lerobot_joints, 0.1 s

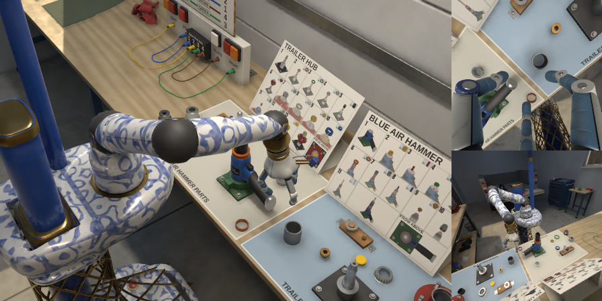R joints 91 58 74 114 106 -57 2, 430 -287 167, 17 -10 -98, -95 -27 -13, 71, tips 0 -43 146, 38 22 146, -38 21 146. Torso joints 591. Base. Camera -284 -983 1231, 43 59 -68, 81 -58 0
{"j1.pos": 91.1, "j2.pos": 58.4, "j3.pos": 73.8, "j4.pos": 114.0, "j5.pos": 105.5, "j6.pos": -56.8, "j7.pos": 1.8, "grip.pos": 50, "thumb_x.pos": 0.0, "thumb_y.pos": -42.9, "thumb_z.pos": 146.1, "index_x.pos": 37.8, "index_y.pos": 21.5, "index_z.pos": 146.2, "middle_x.pos": -37.9, "middle_y.pos": 21.3, "middle_z.pos": 146.2, "t1.pos": 591.1, "forward.pos": 0.0, "left.pos": 0.0, "turn_left.pos": 0.0}

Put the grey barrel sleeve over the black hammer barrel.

{"j1.pos": 86.9, "j2.pos": 65.2, "j3.pos": 68.8, "j4.pos": 103.3, "j5.pos": 108.3, "j6.pos": -62.4, "j7.pos": -8.1, "grip.pos": 50, "thumb_x.pos": 0.0, "thumb_y.pos": -42.3, "thumb_z.pos": 146.2, "index_x.pos": 38.0, "index_y.pos": 21.6, "index_z.pos": 146.2, "middle_x.pos": -38.1, "middle_y.pos": 21.4, "middle_z.pos": 146.2, "t1.pos": 590.8, "forward.pos": -0.1, "left.pos": -0.2, "turn_left.pos": 0.0}
